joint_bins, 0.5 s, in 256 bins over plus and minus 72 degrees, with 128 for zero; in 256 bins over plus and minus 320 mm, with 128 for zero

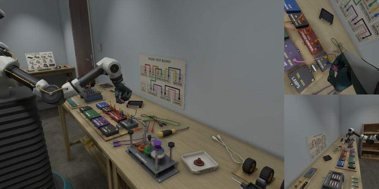R joints 45 37 76 39 -101 -31, 525 -491 163, -23 -18 -96, 89 36 -28, 0, tips 18 44 106, 19 52 108, 6 45 63, -10 43 56, -22 42 51. Torso joints 341. Base. Camera 81 -1365 533, 53 79 -31, 82 -56 -3

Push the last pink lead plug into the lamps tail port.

126 120 130 92 132 181 1 128 128 128 128 128 128 128 128 128 128 128 128 128 128 128 128 128 128 128
